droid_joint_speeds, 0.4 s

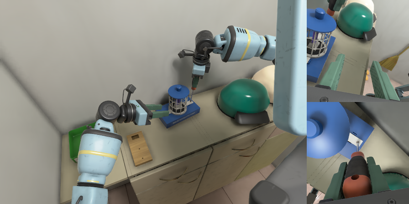R joints 120 27 -94 74 -85 91 7, 593 -173 190, 10 -3 -99, 65 -76 8, 31. L joints 90 38 -63 82 134 -70 -51, 522 76 219, -19 -91 -36, -97 10 24, 44. Torso joints 469. Base. Camera 176 323 690, 61 -37 -71, -57 -82 -6

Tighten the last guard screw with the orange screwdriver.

[0.01, 0.00, 0.03, 0.00, 0.00, 0.03, -0.02, 1.00, 0.00, 0.01, 0.00, 0.01, 0.00, 0.00, 0.00, 0.60, 0.000, 0.000, 0.000, 0.000]
